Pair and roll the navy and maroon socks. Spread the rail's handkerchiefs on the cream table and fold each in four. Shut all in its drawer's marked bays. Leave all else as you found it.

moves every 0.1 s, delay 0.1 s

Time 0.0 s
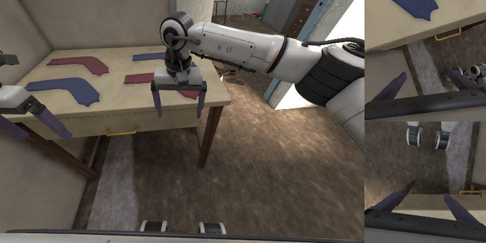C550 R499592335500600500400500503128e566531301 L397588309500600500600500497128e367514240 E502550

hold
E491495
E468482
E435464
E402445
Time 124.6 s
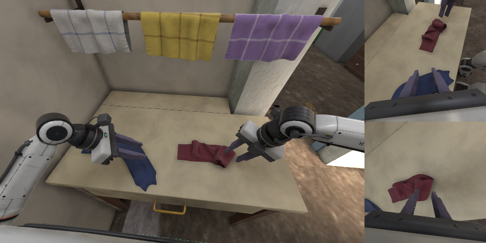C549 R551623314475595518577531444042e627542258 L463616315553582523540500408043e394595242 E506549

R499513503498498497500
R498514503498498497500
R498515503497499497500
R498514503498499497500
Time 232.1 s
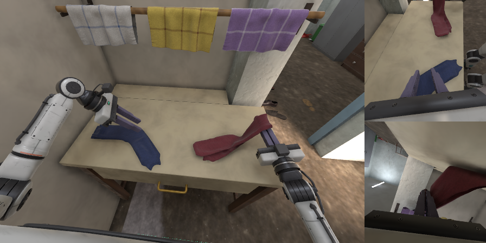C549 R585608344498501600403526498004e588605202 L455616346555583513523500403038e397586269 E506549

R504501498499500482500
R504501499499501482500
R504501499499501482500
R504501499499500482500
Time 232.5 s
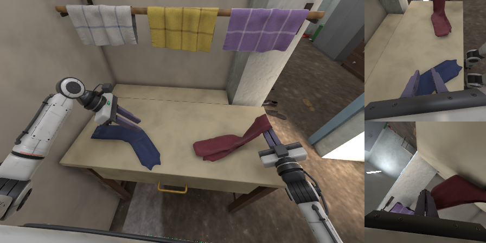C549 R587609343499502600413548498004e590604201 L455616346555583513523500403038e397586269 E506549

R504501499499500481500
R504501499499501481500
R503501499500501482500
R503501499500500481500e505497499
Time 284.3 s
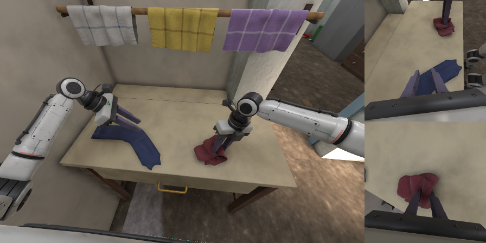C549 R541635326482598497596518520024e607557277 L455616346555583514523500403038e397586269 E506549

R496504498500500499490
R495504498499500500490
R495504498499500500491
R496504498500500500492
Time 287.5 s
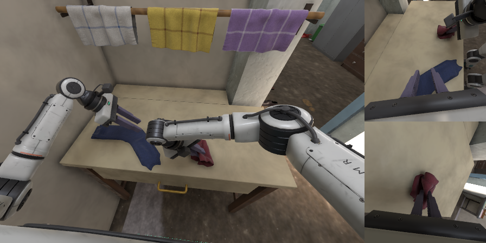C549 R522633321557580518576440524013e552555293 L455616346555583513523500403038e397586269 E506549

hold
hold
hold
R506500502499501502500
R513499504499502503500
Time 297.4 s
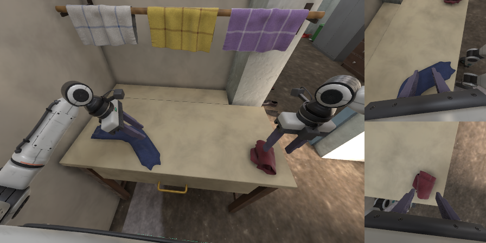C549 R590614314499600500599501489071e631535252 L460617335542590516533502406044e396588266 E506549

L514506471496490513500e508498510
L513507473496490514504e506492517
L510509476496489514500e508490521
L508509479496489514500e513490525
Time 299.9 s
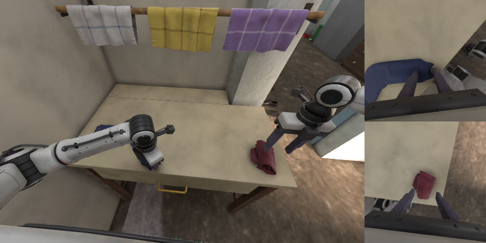C549 R590615314499600500599501489071e631535252 L469637313492599511560514421048e404580283 E506549

L500500500
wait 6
L500500500500500500489
L499500501
L498500502500500500477
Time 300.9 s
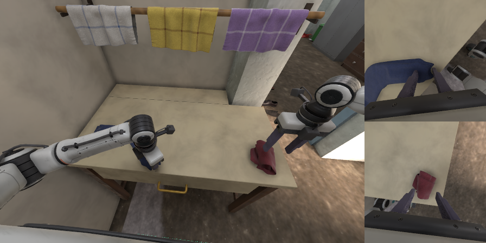C549 R590615314499600500599501489071e631535252 L469637313492599511560514421048e404580283 E506549

L498500503
L498500503500500500477
L498500502
L498500502500500500494
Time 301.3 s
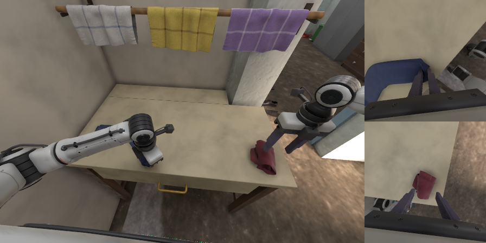C549 R590615314499600500599501489071e631535252 L469637314492599511560514421013e404579283 E506549

L498500502500500500494
L498501502
L499501502
hold
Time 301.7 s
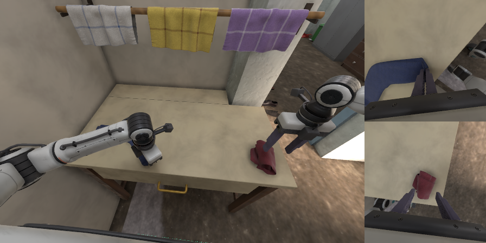C549 R590615314499600500599501489071e631535252 L468637315492599511560514421005e403579283 E506549

hold
hold
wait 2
L500495500496500497500
L500491500492500494500
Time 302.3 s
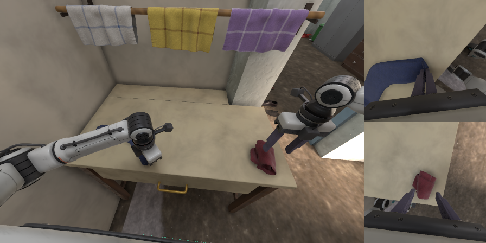C549 R590615314499600500599501489071e631535252 L468637315492599510560513421005e403579283 E506549

L498490502490500492500
L497490504488500491500
L496490505488500490500
L494492507488499491500
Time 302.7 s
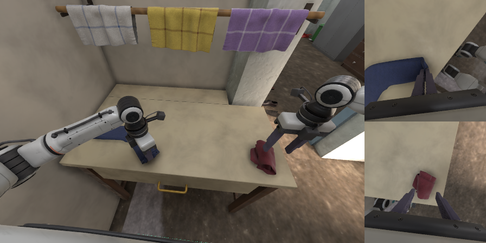C549 R590615314499600500599501489071e631535252 L467632317505600494561492421005e400576283 E506549

L494494508490500492500
L495496507493500493500
L497498504496500497500
hold
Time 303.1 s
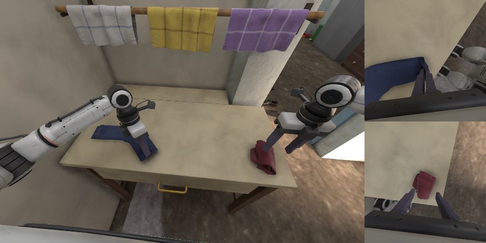C549 R590615314499600500599501489071e631535252 L464630320516597480559475423005e399574283 E506549

L500500500500500500500
hold
hold
L498500503498500499500
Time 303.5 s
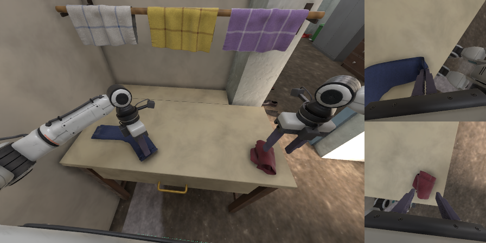C549 R590615314499600500599501489071e631535252 L464630320516597480559474423005e399574283 E506549

L496501506496500497500
L495501507494500495500
L494501507493500494500
L493502508492500494500
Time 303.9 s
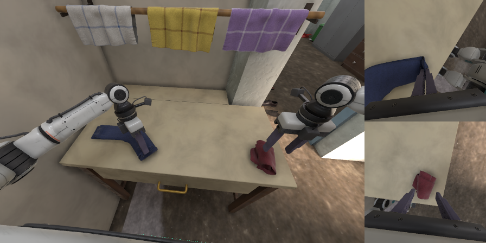C549 R590615314499600500599501489071e631535252 L463630322521594473557465426005e399574284 E506549

L493503509492500494500
L494503509492500493500
L494504508491500493500
L495506506491500493500
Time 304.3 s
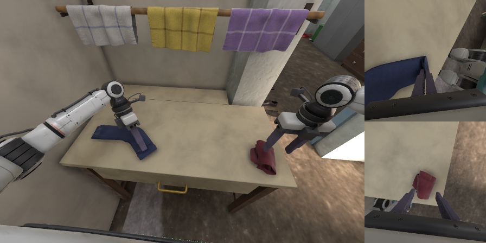C549 R590615314499600500599501489071e631535252 L460631326531587461553450431005e402574286 E506549

L496507506492500494500
L496507505493500495500
L497506504494500496500
L498503502497500498500
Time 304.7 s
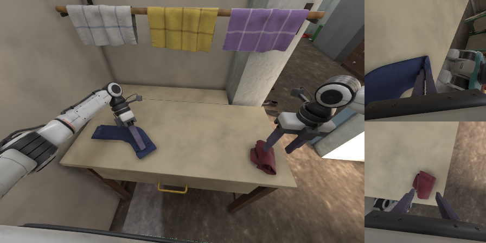C549 R590615314499600500599501489071e631535252 L458634328538579451548438438005e409574290 E506549

hold
hold
L500500499500500500503
L501499499500500500512
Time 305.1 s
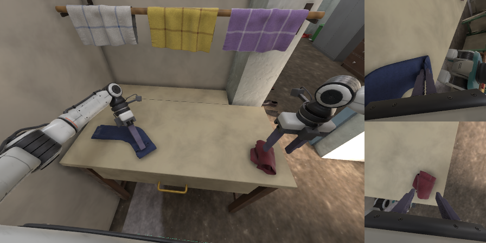C549 R590615314499600500599501489071e631535252 L458635329539577449547436439005e411573291 E506549

L502497498
L502496498500500500522
L501497498
L501498498501500500507
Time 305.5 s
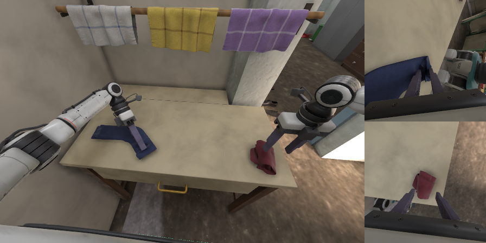C549 R590615314499600500599501489071e631535252 L458633328539577449547436439026e410573291 E506549

L501497498
L501498499
hold
hold
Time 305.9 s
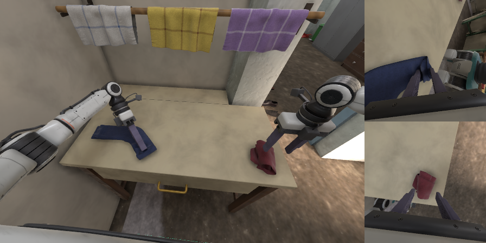C549 R590615314499600500599501489071e631535252 L459632327539577450547436439033e409574290 E506549

hold
hold
L497496504501500501500
L494491507501500502500
L493488509502500503500
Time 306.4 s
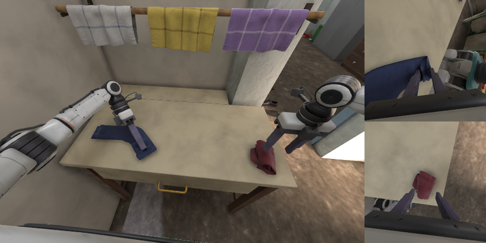C549 R590615314499600500599501489071e631535252 L458631328539578450547437438033e409573290 E506549

L493488509503500503500e495488504
L493488509503500503500e492485503
L494489507504500503503
L496493505506500505500
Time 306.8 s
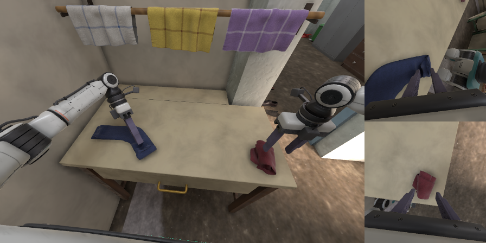C549 R590615314499600500599501489071e631535252 L455626332535582454550442436033e407568292 E506549

L498496504509500507506
L499499502512500509500
L500500500513500510503
L501500498513500511500
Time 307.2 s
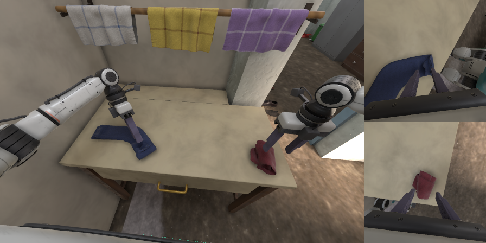C549 R590615314499600500599501489071e631535252 L454624333525591467556459428042e402567290 E506549

L502500497513500511503
L503499495513500510500
L505499493513500510500
L507499492512500510500
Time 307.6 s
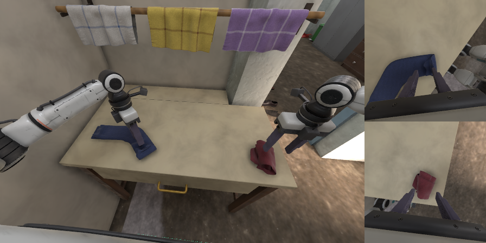C549 R590615314499600500599501489071e631535252 L455624332509599487561484422045e397566287 E506549

L508500491511500509505
L508499489511500508500
L508499488510500507500
L509500489508501506500
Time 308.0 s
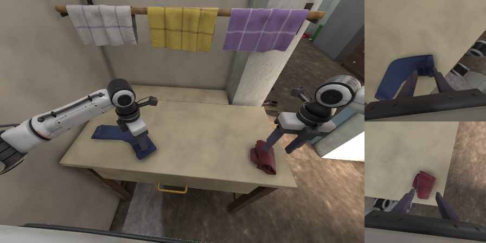C549 R590615314499600500599501489071e631535252 L458623327495600506561507421050e397567286 E506549

L508500490506501505500
L505500494503500503500
hold
L500500500500500500500
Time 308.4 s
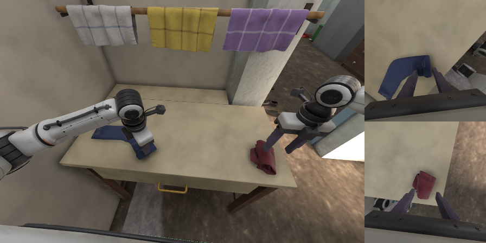C549 R590615314499600500599501489071e631535252 L461623324489599514560517422050e399569287 E506549

hold
L500502500
L501511499499500500500
L502519498498500499500
L503522499e500504497
